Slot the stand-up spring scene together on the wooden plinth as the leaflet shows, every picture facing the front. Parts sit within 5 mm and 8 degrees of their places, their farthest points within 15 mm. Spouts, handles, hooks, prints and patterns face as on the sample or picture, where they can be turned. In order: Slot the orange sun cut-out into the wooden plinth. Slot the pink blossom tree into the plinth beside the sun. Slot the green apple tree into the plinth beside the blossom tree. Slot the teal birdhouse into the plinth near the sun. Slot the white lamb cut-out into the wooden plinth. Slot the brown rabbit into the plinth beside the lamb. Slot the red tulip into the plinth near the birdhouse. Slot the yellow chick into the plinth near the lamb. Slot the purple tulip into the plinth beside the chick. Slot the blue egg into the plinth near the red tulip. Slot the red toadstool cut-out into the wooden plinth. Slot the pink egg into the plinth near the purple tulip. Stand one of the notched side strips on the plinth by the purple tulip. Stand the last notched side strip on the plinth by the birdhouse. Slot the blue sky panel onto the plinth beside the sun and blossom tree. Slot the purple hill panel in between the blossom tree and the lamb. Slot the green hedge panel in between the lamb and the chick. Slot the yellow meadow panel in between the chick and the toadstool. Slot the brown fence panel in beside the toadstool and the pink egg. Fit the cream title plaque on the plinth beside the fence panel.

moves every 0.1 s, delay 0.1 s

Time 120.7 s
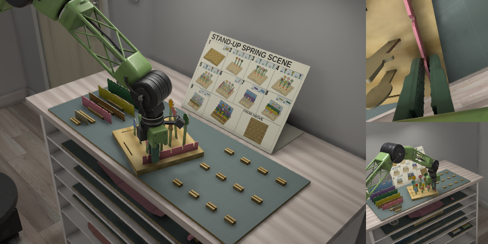C532 R480696503501600500544500410010e392572548

R500485500
R499471501
R498460503
R490458512500502500500
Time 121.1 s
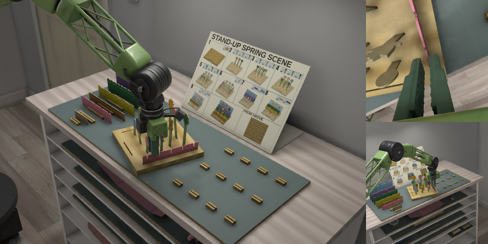C532 R479684503501600500544500410010e389565550

R480465524500506500514
R473476534500511500500
R469485539500516501500
R467494542500519501500
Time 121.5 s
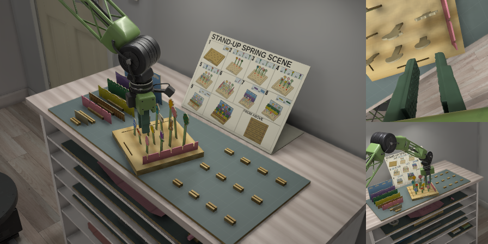C532 R469673517501600500530499404024e381547559

R467498542500521500500
R467501542501522500500
R467503542501523501500
R467505542500523501500
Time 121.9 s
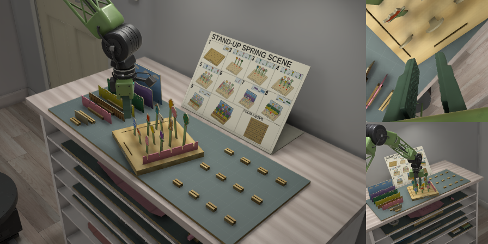C532 R456673533501600500502500400024e375536567

R467506542500522501500
R467507541501522500500
R467508541501522500500
R467508541501522501500
